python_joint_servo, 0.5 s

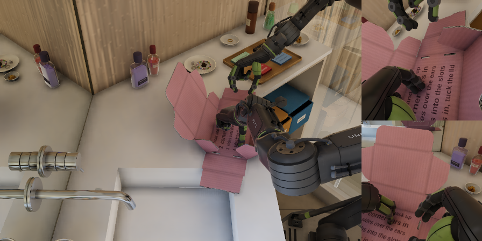R joints 64 70 -88 126 35 -36 95, 434 -163 946, 5 56 -83, 100 -7 1, 32, tips 15 23 125, 24 70 125, 6 70 125, -10 40 66, -21 39 60. L joints 77 24 -106 99 51 -39 39, 450 -35 866, 1 -1 -100, -58 82 -1, 71, tips 14 -2 124, 23 -89 125, 6 -87 124, -10 -40 65, -21 -39 58. Torso joints 469. Base. Camera 456 831 1715, 13 -72 -68, -98 -18 0
right.servo_j([1.116, 1.217, -1.542, 2.198, 0.608, -0.627, 1.650])
right.gripper.move(0.032)
right.move_thumb(0.015, 0.023, 0.125)
right.move_index(0.024, 0.070, 0.125)
right.move_middle(0.006, 0.070, 0.125)
right.move_ring(-0.010, 0.040, 0.066)
right.move_little(-0.021, 0.039, 0.060)
left.servo_j([1.352, 0.413, -1.842, 1.726, 0.892, -0.688, 0.673])
left.gripper.move(0.071)
left.move_thumb(0.014, -0.002, 0.124)
left.move_index(0.023, -0.089, 0.125)
left.move_middle(0.006, -0.087, 0.124)
left.move_ring(-0.010, -0.040, 0.065)
left.move_little(-0.021, -0.039, 0.058)
torso.move(0.469)
base.move(0.000, 0.000, 0.000)

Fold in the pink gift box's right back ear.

right.servo_j([1.213, 1.207, -1.683, 1.835, 1.104, -0.357, 1.143])
right.gripper.move(0.040)
right.move_thumb(0.015, 0.020, 0.125)
right.move_index(0.024, 0.074, 0.125)
right.move_middle(0.006, 0.074, 0.125)
right.move_ring(-0.010, 0.040, 0.067)
left.servo_j([1.324, 0.412, -1.852, 1.710, 0.861, -0.675, 0.679])
left.gripper.move(0.068)
left.move_thumb(0.015, -0.005, 0.124)
left.move_middle(0.006, -0.088, 0.125)
left.move_ring(-0.010, -0.040, 0.064)
left.move_little(-0.022, -0.039, 0.058)
